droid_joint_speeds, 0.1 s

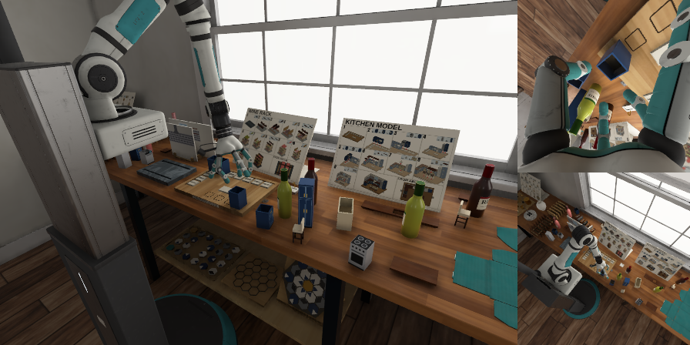R joints 17 40 134 -71 21 62, 362 -180 146, -10 -32 -94, 98 -17 -5, 70, tips 0 -43 147, 113 -36 129, 25 35 147, -26 35 147, -112 -36 129. Torso joints 867. Base. Camera -320 -803 614, 71 54 -45, 58 -81 -6

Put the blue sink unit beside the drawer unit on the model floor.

[-0.05, 0.03, 0.01, -0.17, 0.04, -0.11, 0.56, 0.000, 0.000, 0.000, 0.000, 0.000, 0.000, 0.000, 0.000, 0.000, 0.000, 0.000, 0.000, 0.000, 0.000, 0.000, 0.000, 0.000, 0.000, 0.00]
